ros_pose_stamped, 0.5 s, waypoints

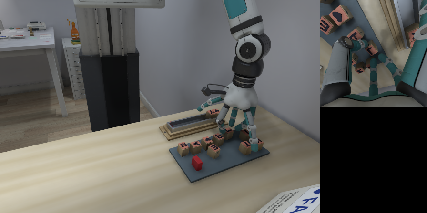R 542 345 51, 0 0 -100, -29 96 0, 34, tips 0 -35 147, 111 -36 130, 12 16 147, -12 16 147, -111 -36 130. Camera 995 -22 441, -82 23 -52, 25 97 4
pose: {position: {x: 0.5421, y: 0.3448, z: 0.0508}, orientation: {x: 0.145, y: -0.989, z: 0.002, w: 0.002}}
gripper: {position: 0.0345}
thumb: {thumb_x: 0.0000, thumb_y: -0.0352, thumb_z: 0.1466}
index: {index_x: 0.1112, index_y: -0.0360, index_z: 0.1295}
middle: {middle_x: 0.0120, middle_y: 0.0163, middle_z: 0.1472}
ring: {ring_x: -0.0119, ring_y: 0.0164, ring_z: 0.1466}
little: {little_x: -0.1112, little_y: -0.0360, little_z: 0.1295}

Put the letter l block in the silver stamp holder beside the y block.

pose: {position: {x: 0.5417, y: 0.3447, z: 0.0391}, orientation: {x: 0.147, y: -0.989, z: 0.001, w: 0.002}}
gripper: {position: 0.0332}
thumb: {thumb_x: 0.0000, thumb_y: -0.0331, thumb_z: 0.1470}
index: {index_x: 0.1116, index_y: -0.0359, index_z: 0.1295}
middle: {middle_x: 0.0110, middle_y: 0.0153, middle_z: 0.1471}
ring: {ring_x: -0.0114, ring_y: 0.0154, ring_z: 0.1465}
little: {little_x: -0.1116, little_y: -0.0359, little_z: 0.1295}
